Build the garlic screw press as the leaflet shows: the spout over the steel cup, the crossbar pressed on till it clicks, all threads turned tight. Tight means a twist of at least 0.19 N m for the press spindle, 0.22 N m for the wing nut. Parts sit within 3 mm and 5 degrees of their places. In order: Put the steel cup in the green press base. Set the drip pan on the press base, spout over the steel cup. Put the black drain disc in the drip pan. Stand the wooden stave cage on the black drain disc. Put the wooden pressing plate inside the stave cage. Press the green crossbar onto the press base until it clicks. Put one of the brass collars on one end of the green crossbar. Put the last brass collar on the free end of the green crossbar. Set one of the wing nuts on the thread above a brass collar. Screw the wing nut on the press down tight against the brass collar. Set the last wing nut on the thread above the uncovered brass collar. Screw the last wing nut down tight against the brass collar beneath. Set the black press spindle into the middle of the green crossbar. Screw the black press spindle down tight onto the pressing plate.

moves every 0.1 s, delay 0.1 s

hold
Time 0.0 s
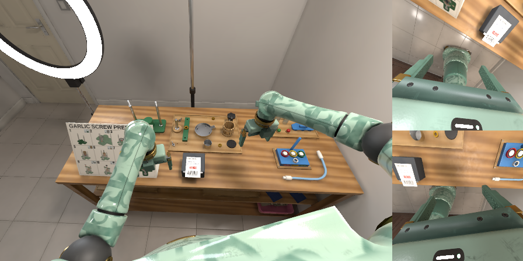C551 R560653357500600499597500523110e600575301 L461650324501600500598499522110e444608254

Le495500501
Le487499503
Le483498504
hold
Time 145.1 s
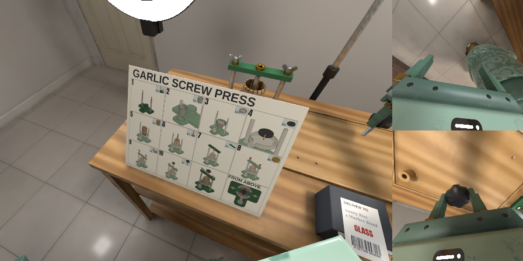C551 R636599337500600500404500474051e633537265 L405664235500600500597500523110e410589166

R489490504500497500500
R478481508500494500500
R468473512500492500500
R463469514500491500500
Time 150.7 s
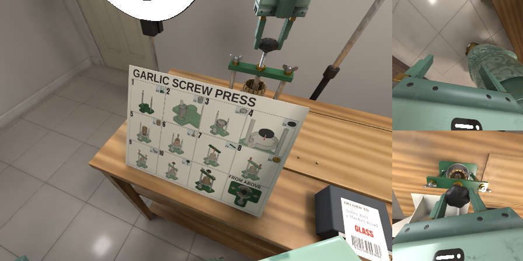C551 R548559372500600500597500475051e587508310 L406664235500600500597500523110e410589166

R500502498500556500500e500500500
R500502498500556500500e501500499
R500502498500553501500
R500502498500533501500
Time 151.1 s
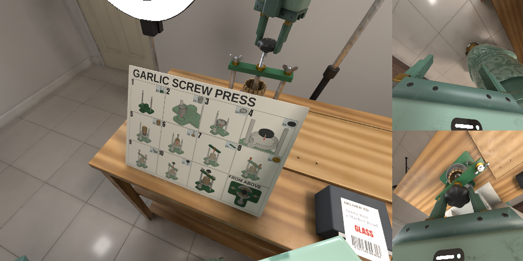C551 R548559372501600500545500410051e586507310 L406664235500600500597500523110e410589166

hold
hold
hold
R500502499500483500515
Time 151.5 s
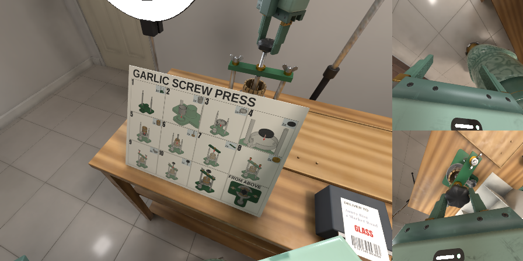C551 R548559372501600500543500409051e586507310 L406664235500600500597500523110e410589166

R500501499500465500500
R500501499500452500500
R500500499500446500500
R500500500500444500500
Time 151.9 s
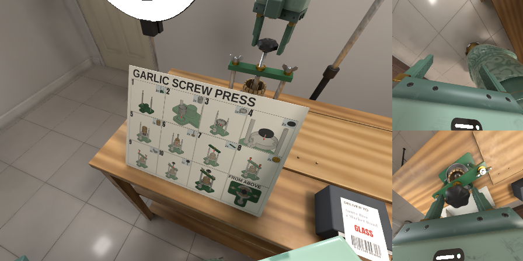C551 R548560372501600500587500450066e588511311 L406664235500600500597500523110e410589166

R500499500500443500500
R501499500500443499500
R501499499500443499500
R500500499500442499500
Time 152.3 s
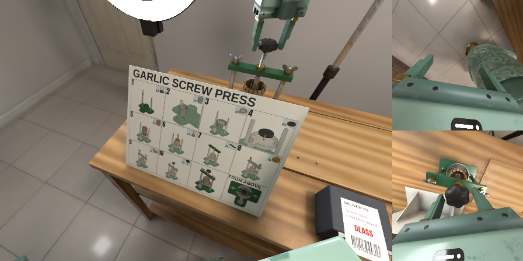C551 R548559372501600500595499531066e589517312 L406664235500600500597500523110e410589166

R500500500500443500500
R500500500500444500500
R500499500500444499500
R500499499500443499500
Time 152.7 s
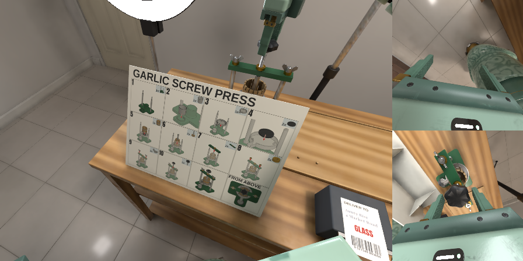C551 R548559372500600501541499591066e589522314 L405664235500600500597500523110e410589166

R499499499500443499500
R500500500500443499500
R500500500500442499500
R500500500500443499500
